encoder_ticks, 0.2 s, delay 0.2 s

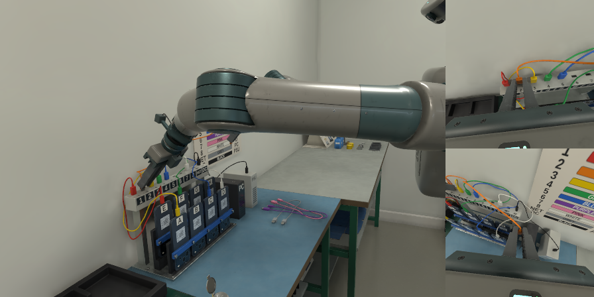R joints 88 33 -75 108 -123 84 -119, 731 -107 343, 63 13 -77, 20 -98 0, 12. L joints 101 37 -110 88 -121 52 -114, 849 250 265, 69 0 -73, 0 -100 0, 16. Torso joints 705. Base. Camera 159 961 566, 49 -85 -21, -87 -49 -5
3047,2426,1190,3272,649,2999,691,12,3197,2471,792,3049,671,2639,757,16,705,0,0,2048

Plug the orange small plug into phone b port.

3047,2425,1189,3268,649,2997,688,0,3176,2476,789,3059,623,2623,788,0,704,0,0,2048
